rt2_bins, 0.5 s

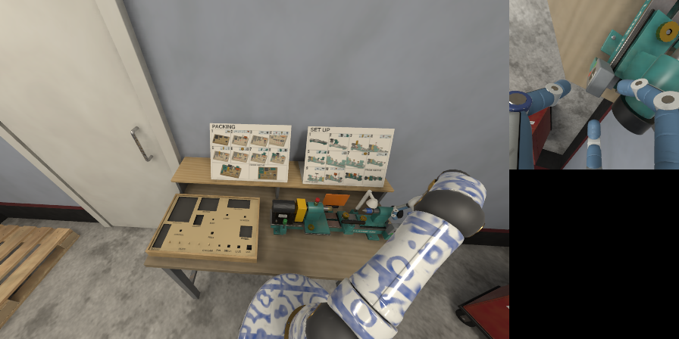R 452 -461 164, 0 0 -100, 100 0 0, 64, tips 0 -40 147, 35 20 147, -35 20 147. Base. Head 4 42. Camera 24 156 810, 74 5 -67, 7 -100 0

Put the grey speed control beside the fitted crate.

0 122 138 100 130 126 131 140 128 128 128 128 128 128 128 128 128 128 128 128 128 128
